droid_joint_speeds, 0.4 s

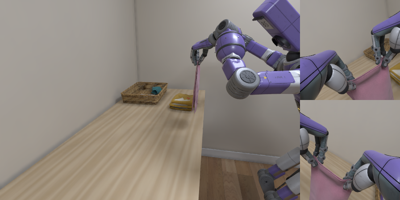R joints 150 49 -92 108 85 -61 58, 548 -82 1197, 17 29 -94, 95 21 24, 0, tips 16 36 126, 24 49 125, 6 51 127, -13 47 122. L joints 115 27 -45 107 59 -95 56, 546 24 1196, 18 -29 -94, -95 19 -24, 0, tips 15 -36 125, 19 -51 126, 5 -48 126, -12 -47 122. Torso joints 393. Base. Camera 477 1116 1333, 28 -91 -30, -96 -29 -3

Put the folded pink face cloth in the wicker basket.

[0.01, -0.01, 0.02, -0.05, 0.05, -0.02, -0.05, 1.00, 0.000, 0.000, 0.000, 0.000, 0.000, 0.000, 0.000, 0.000, 0.000, 0.000, 0.000, 0.000, 0.03, -0.02, 0.00, -0.03, 0.01, -0.01, -0.01, 1.00, 0.000, 0.000, 0.000, 0.000, 0.000, 0.000, 0.000, 0.000, 0.000, 0.000, 0.000, 0.000, 0.000, 0.000, 0.000, 0.000]
